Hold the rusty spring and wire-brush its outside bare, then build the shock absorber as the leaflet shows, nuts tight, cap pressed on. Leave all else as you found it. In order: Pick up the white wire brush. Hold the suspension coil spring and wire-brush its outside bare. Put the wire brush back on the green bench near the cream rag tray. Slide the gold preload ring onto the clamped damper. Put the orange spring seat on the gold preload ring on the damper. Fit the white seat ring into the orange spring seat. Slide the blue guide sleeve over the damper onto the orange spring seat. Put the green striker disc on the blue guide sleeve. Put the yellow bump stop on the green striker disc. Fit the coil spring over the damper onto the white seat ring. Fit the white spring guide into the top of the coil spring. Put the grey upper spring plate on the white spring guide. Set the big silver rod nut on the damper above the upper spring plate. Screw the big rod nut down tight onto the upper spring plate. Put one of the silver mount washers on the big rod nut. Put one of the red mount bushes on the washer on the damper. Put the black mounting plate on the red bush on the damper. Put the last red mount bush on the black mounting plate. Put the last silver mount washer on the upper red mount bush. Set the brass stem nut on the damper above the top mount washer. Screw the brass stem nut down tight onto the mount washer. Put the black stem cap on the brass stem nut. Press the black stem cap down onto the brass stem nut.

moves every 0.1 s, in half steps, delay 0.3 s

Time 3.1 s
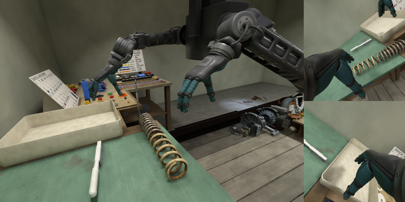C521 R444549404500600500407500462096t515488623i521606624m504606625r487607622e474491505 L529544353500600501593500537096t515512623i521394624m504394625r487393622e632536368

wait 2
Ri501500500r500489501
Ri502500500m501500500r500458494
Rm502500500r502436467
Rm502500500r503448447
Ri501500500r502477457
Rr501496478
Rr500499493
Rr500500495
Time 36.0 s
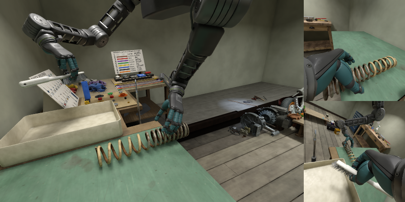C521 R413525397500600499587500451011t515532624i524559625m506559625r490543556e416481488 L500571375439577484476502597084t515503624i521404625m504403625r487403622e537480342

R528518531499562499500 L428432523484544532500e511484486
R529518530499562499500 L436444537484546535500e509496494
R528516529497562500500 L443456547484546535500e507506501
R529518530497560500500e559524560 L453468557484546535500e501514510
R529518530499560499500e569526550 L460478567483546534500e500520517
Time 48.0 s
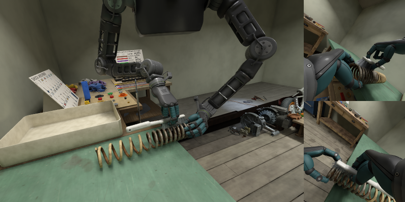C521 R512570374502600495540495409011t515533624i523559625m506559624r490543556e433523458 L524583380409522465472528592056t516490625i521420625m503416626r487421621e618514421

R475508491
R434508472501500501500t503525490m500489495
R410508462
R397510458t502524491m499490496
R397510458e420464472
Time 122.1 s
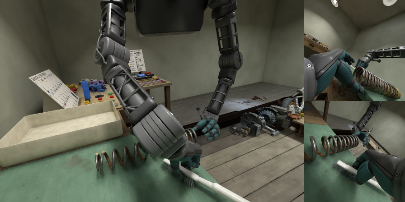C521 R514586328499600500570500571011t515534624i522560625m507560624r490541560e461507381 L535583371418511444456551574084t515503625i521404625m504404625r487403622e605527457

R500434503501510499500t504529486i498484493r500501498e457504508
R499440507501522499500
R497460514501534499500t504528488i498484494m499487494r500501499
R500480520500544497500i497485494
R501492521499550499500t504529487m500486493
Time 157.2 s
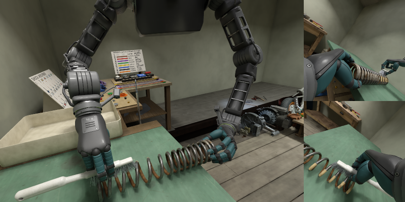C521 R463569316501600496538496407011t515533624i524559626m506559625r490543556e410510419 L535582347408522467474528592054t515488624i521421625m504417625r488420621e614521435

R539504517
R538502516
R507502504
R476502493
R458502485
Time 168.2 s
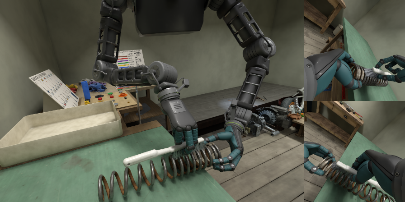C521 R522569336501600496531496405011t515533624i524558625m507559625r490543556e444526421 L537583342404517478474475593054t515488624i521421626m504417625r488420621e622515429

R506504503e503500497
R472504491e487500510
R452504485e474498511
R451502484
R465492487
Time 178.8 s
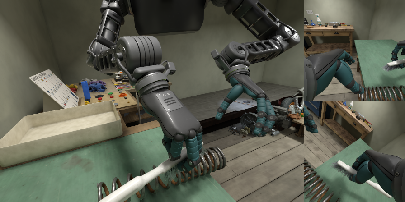C521 R499554307500600500550500413011t515533624i523558625m507559625r490543556e442508408 L542552332451583472450500587086t515504624i521403626m504403626r488402622e632505408

B500500461
B500500474
hold
hold
hold
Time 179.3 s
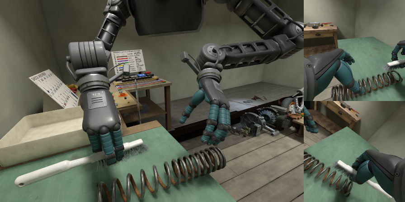C521 R471554314500600500532500405011t515533624i523558625m507559625r490543556e434509422 L518552330447583482468500595086t515504624i521403626m504403626r488402622e622505390

hold
hold
hold
hold
L500514500
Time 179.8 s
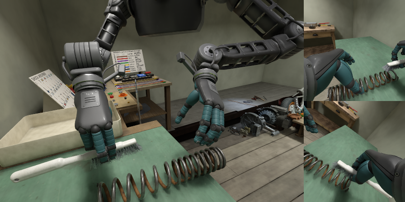C521 R470554314500600500532500405011t515533624i523558625m507559625r490543556e434508422 L517552330447583483469500595086t515504624i521403626m504403626r488402622e622505390

L499534499
L499560499
L497574497
L499566499
L500544500e489510503
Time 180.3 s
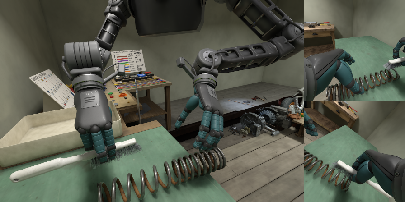C521 R470554314500600500532500405011t515533624i523558625m507559625r490543556e434508422 L517559330447583483469500595086t515504624i521403626m504403626r488402622e620507391

L500522500
hold
hold
hold
L499510501
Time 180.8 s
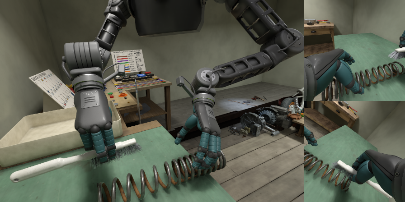C521 R470554314500600500532500405011t515533624i523558625m507559625r490543556e434509422 L516570330446583482469500595086t515504624i521403626m504403626r488402622e618510393

Rt501520493i499490496m499492496 L497522503501498499500
L496536504
L494544503500498500500
L497550500
Rt502521493m499491496 L499548501
L500538500
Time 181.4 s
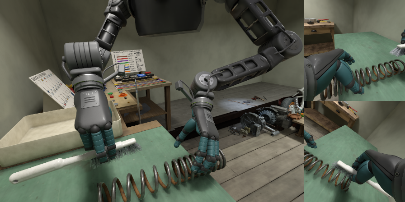C521 R470554314500600500532500405011t515533624i524558625m506559625r490543556e434509422 L516576330447583483468500595086t515504624i521403626m504403626r488402622e615513395

L500528500e492504500
L501514499
hold
hold
Lt500488500i500510500m500511500r500512500
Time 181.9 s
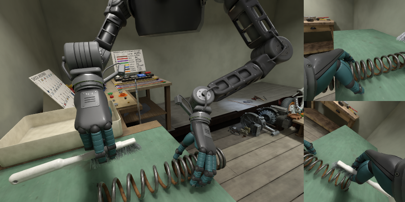C521 R470554314500600500532500405011t515533625i524558625m505559625r490543556e434508422 L516586331447583482468500595086t515504624i521403626m504403626r488402622e612515396

hold
L500500500t500488500i500510500m500511500r500512500
Lt500489500i500510500m500512500r500512500
Lt500489500i500510500m500512500r500511500
Lt500496500i500506500m500500499r500505500
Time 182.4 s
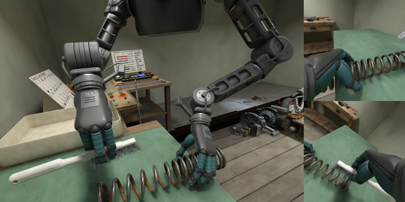C521 R470554314500600500532500405011t515533625i524558625m505559625r490543556e434508422 L516586330447583482468500595064t515493624i521413626m504414626r488414622e612515396

Lt501491500i500500499m500502499r500501500
Lt502480498i500504499m500504498r500502499
Lt502473496i500510499m500508499r500503499
Li500511499m500509498
Lt502474495i500514499m500512498
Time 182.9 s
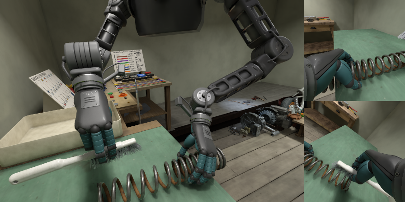C521 R470554314500600500532500405011t515533625i524558625m505559625r490543556e434508422 L516586331447583482468500595056t515488625i520418625m504417626r487419622e612515396

Lt503474495m500513498
L499494499r500505500
L497488500m501511498
L496484499
L499478496
L500478494t506474495m501510498r501505499
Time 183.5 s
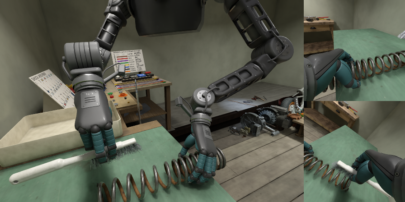C521 R470554314500600500532500405011t515533625i524558625m505559625r490543556e434509422 L516586331447583483468499595051t513486624i521420625m503419625r487420622e612515396

hold
L503486497
hold
hold
R496502504500494500500 L501494496499504501500
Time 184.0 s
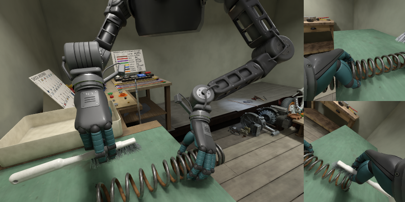C521 R470554314500600500532500405011t515533625i524558625m505559625r490543556e434508422 L515584331447583483468499595051t513486624i521420625m503419625r487420622e612515396

R491508511500486500500 L499494493499512501500
R481516521500472500500 L497492489499522501500
R473522532500460500500 L494492486499530501500
R464528543500450500500 L496494484501534501500
R461532549500442500500 L496494484501538501500
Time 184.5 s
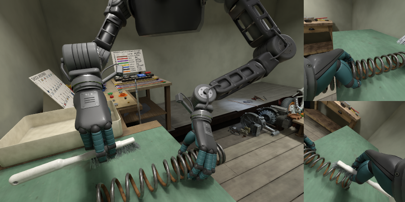C521 R469555316500600500539500408011t515533625i524558625m505559625r490543556e431509424 L516583330446583485473500596051t515486625i521420625m503419625r487421621e614513394

R460534550501438499500 L499492482499538501500
R460534550501438499500 L499492482499538501500
R458534552500438500500 L497492483500538500500
R458534552500438500500 L496492484501538501500
R460534550500438500500 L495492483501538501500t501474494m502510498
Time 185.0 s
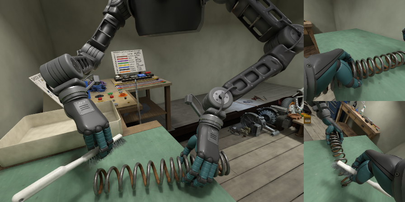C521 R459563329500600500579500438011t515533625i524558625m505559625r490543556e422507429 L514583327444583503506500600051t516486625i521420625m503419625r487421621e617505384

R458532549500438500500 L496492482500536503500
R460532548500440500500 L495492483500536503500
R463530545500444500500 L496492484500536500500
R470532538501452501500 L495490480500536500500t500475495i499513498m502510498
R477534528501464501500 L495490477499536501500
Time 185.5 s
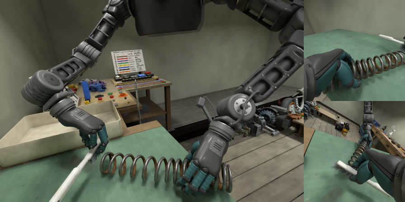C521 R448573343500600499600500491011t515533625i524558625m505559625r490543556e420505427 L513583324448583522539500592051t516486624i521420625m503419625r487421621e613491367

R486538517500478500500 L495488477499538501500
R494542508500490500500 L496490482501538501500
R499536501 L493490482501538501500e428474467
R500524497 L493490482501538499500e438492480
R500514497 L492490483501538499500e444506488
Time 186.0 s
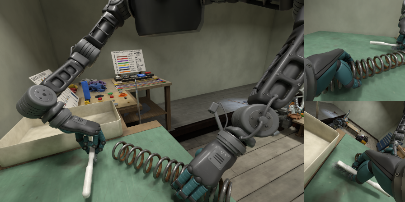C521 R442583352500600500597500525011t515533625i524558625m505559625r490543556e423503423 L512583320458583537567501574051t515486624i520420625m503419625r487421621e596475350

Rt502517494i498492497m500494497 L492492483500538500500e448514495
Rt501506498i499497499m500497499 L494496486500536500500e450526501
Rt500499500i500501500m500501500 L496496487503530500500e456530507
Rt500497500i500503500m500503501 L499504493503520500500
Rt500495500i500505500m500505500 L500516497500508500500t501479496i500510499m502508498r500503500
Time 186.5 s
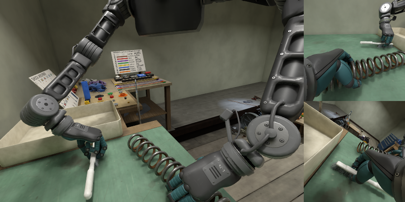C521 R442587351500600500597500526011t515532625i524558625m505559624r490543556e425503421 L511583317474583549588500547051t515486624i520420625m503419625r487421621e581478348

Rt500486499i501516499m500516500r500499504 L500514500t500492500i500504500m501503500r500501500
R500500500t500487499i500516500m500516500r500499505 Lt500501500i500499500m500499500r500499500
Rt500492500i500510501m501510501r500499505 Lt500503500i500497500m500497500r500497500
Ri499503500r500499506 Lt501504500i500494500m500495500r500495500
Ri500499500r500499505 Lt501515500i500484500m500484500r500485500
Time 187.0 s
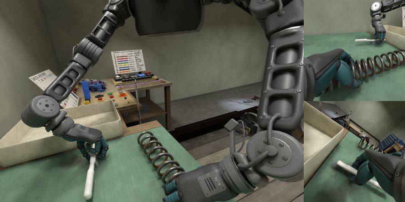C521 R442588352500600500597500526024t515526625i524565625m505566625r490542556e426503421 L510586316479583552593500537052t514486624i520420625m503419625r487421622e575484350

Rt500501500m500499500r500499504 Lt501518499i500482500m500487500r500485500
Lt500512500i501490500
Rr500500501 Lt500503500i501499500m501498500
Lt500498500m501500500
Lt500497500
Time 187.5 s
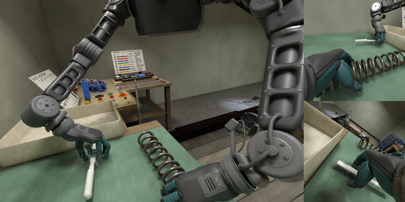C521 R442588351500600500597500525042t515518624i524575625m506576626r490540565e426503421 L510586315479583552593500537086t515504624i520402625m503404626r487405622e575483350

hold
Lr501500500
R500492500
R500482500 L500498500
R500466500 L500492500
R500456500 L500482500e520488495
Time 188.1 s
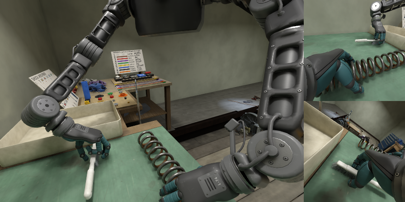C521 R442587351500600500597500525042t515518624i524575625m506575626r490541566e425503422 L510586316479583552593500537084t515503624i521404626m504404626r488403622e575483350

R500460500 L501464499e534474489
R500474500 L500448500
R501486499 L500440497
L500442500
L500454500e528470495
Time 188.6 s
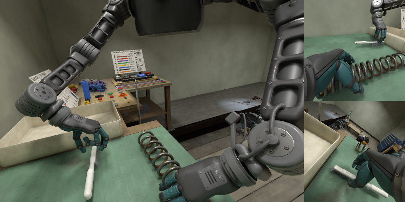C521 R442578352500600500597500526042t515518624i524575625m506575626r490541566e420503426 L510579316479583552593500537084t515503624i521404626m504404626r488403622e581477348

L501472501e521486499
L501486501e511494500
hold
hold
hold
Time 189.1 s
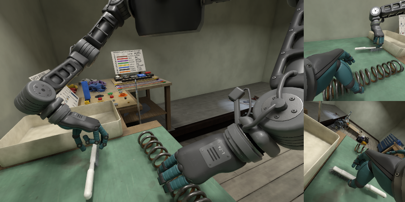C521 R442577351500600500597500525042t515518624i524575625m506575626r490541566e420503426 L511568315480583552593500537084t515503624i521404626m504404626r488403622e588470346

Ri500501500
Rt500494501i498508502m499492497
Rt500483501i496519501m499475479
Rt500475500i493523500m499471463
Rt500476498i494522497m500479458
Ri497513497m501492474
Ri497506498m501498489
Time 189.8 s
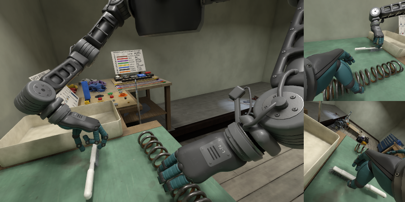C521 R442577351500600500597500525050t515508626i521588627m505557613r490541566e420503426 L511568316480583552593500537084t515503624i521404626m504404626r488403622e588470346

Rm501499494
Rm500500495
L499496499
L499488499
L500474500
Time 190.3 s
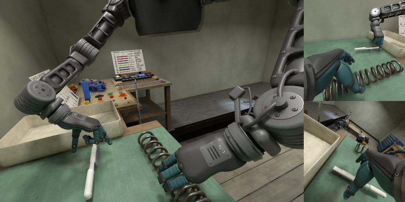C521 R442577351500600500597500525071t515488623i515605624m506543577r490541566e420503426 L511568316480583552593500537084t515503624i521404626m504404626r488403622e588470346

L501456501
L501442499
R500500500 L500438500
L500448500e528474503
L500464500e520486503
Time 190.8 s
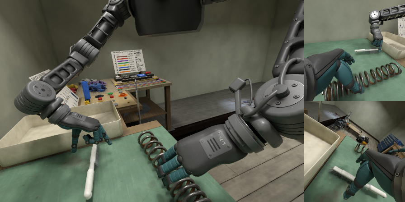C521 R442577351500600500597500525071t515488623i515605624m506544575r490541566e420503426 L510561316480583552593500537084t515503624i521404626m504404626r488403622e591463345

L500480500
hold
hold
hold
hold
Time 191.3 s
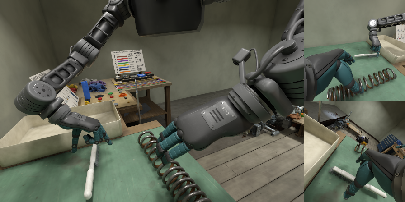C521 R442577351500600500597500525071t515488623i515605624m506544575r490541566e420503426 L510551315480583552593500537084t515503624i521404626m504404626r488403622e596458346

L492496500497500503500
L479494498496500507500
L463490497493498513500
L446484494490494515500
L432476491487492518500
L421468491484490524500
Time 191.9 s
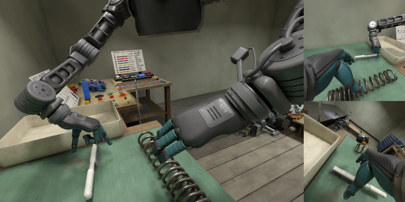C521 R442577351500600500597500525071t515488623i515605624m506544575r490541566e420503426 L508550315478583551593502537084t515503624i521404626m504404626r488403622e595459346

L414462489481488527500e490522501
L410454485481484527500e489522503
L408446481481480527500e486528503
L413440476481474524500e489534506
L421438474483470522500e487540507
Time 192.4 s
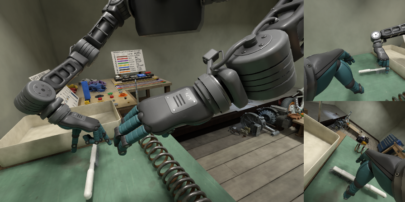C521 R442577351500600500597500525071t515488623i515605624m506544575r490541566e420503426 L489543312458583538587525542084t515503624i521404626m504404626r488403622e593464346

L432434471486468520500
L445436467489466514500
L459440464493466510500e490542513
L475446466499466504500e490546515
L492456469503466497500e493548518
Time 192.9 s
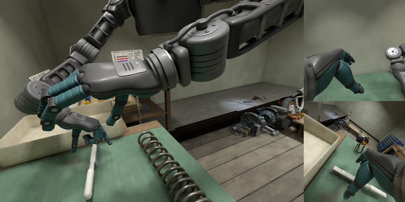C521 R442577351500600500597500525071t515488623i515605624m506544575r490541566e420503426 L464525304434575509565551557084t515503624i521404626m504404626r488403622e589474348

L505466476507470493500e493550521
L517474480511476489500e494548523
L530482488517480486500e495546524
L538488496520486483500e497544525
L545494503521494482500e500542525
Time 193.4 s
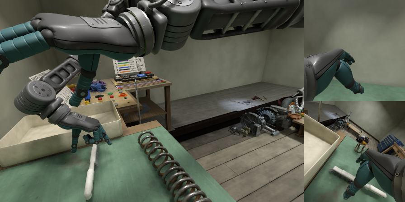C521 R442577351500600500597500525071t515488623i515605624m506544575r490541566e420503426 L460513295435576491546549574084t515503624i521404626m504404626r488403622e587486352

L549496510523500483500e500540525
L554498518523504483500e501536527
L556500523521510485500e501534527
L556502526520514489500e504532527
L556502529518514490500e505528526
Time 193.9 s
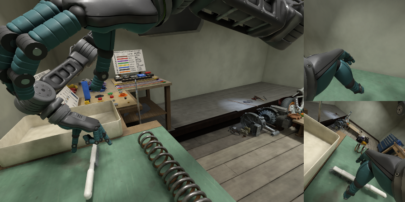C521 R442577351500600500597500525071t515488623i515605624m506544575r490541566e420503426 L472510296449586502546525585084t515503624i521404626m504404626r488403622e586497359

L553500529516516493500e505524523
L549498527514516494500e503522520
L545498523511516494500e501518518
L538498522509514497500e501514516
L531498517507512499500e504512513
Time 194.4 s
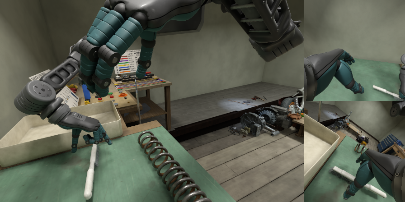C521 R442577351500600500597500525071t515488623i515605624m506544575r490541566e420503426 L486511304457588521558508581084t515503624i521404626m504404626r488403622e588504365

L524500513504510499500e503508509
L515498507503506500500e500504506
L507500504
hold
hold
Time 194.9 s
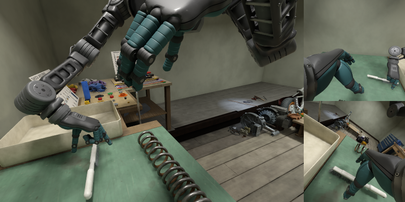C521 R442577351500600500597500525071t515488623i515605624m506544575r490541566e420503426 L497510310463587533568501574084t515503624i521404626m504404626r488403622e588508369

hold
R497488506503502500500t500515501i500488501
R496472513504508499500
R491448523507520499500i500487501
R488428534511530497500t500509501i500489501m500500499r500500499
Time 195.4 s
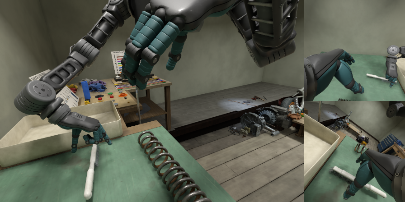C521 R442577352500600500597500525070t515489623i515605624m506544575r490541566e420503426 L497510310463587534568500573084t515503624i521404626m504404626r488403622e589508370

R484412544514538497500t500503500i500497500r500500501e441496569
R483402548516542496500t500499500
R481396549516544496500t500497499r500500501
R482396551517544495500t500498500m500500501
R482396551517544495500
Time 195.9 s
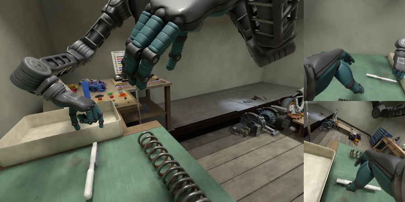C521 R439559360503600509600497500044t515506625i515588626m506544574r490540566e409504438 L497510310463586534568500573084t515503624i521404626m504404626r488403622e589508370

R482396551517542495500
R481398549516542496500
R483400548516544496500
R484406546514540494500
R485418539513534496500
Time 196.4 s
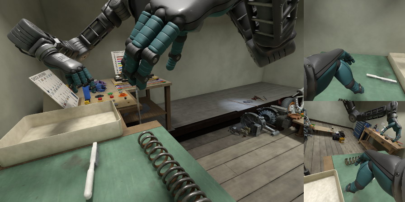C521 R433527376513597521590497456048t515504625i515590625m506544575r490540566e394497460 L497510310463586534568500573084t515503624i521404626m504404626r488403622e589508370

R490442527510524496500
R494466517506516497500
R497484508
hold
hold
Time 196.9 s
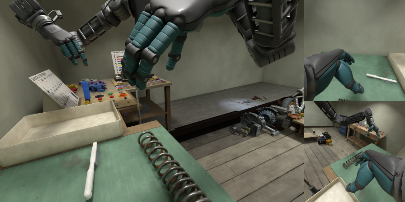C521 R431508385523594525574500433048t515504625i515590625m506544575r490540566e388488472 L497510310463586534568500573084t515503624i521404626m504404626r488403622e589508370

hold
hold
B497503494
B493507484
B487513472
B482518461
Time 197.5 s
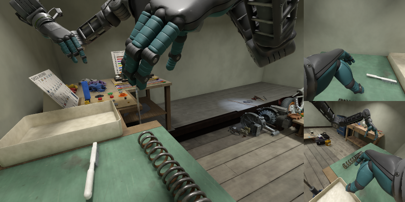C521 R430508386523594525574500432048t515504625i515590625m506544575r490540566e388488473 L497510310463587534568500573084t515503624i521404626m504404626r488403622e589508370

B476522451
B470525443
B465527435
B461528429
B457528425
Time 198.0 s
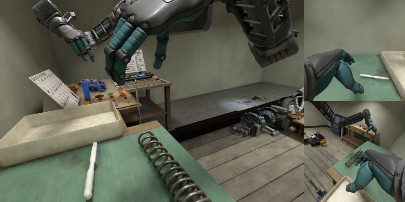C521 R433508403526594521564500423048t515504625i515590625m506544575r490540566e401488492 L489510319468587539577500563084t515503624i521404626m504404626r488403622e588508366

B454527423
B452524422
R501500499501500499500 B451520423
L499500501500500500500 B452517426
R500500500 B454513431
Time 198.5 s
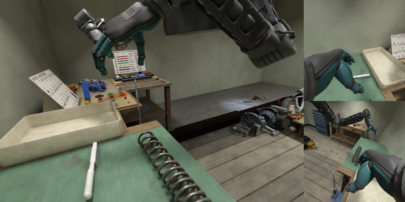C521 R449508447532594512538500407048t515504625i515590625m506544575r490540566e448488544 L476510350481587547593500537084t515503624i521404626m504404626r488403622e584508365

B458509437
B464507444
B470504453
B477502464
B484501475
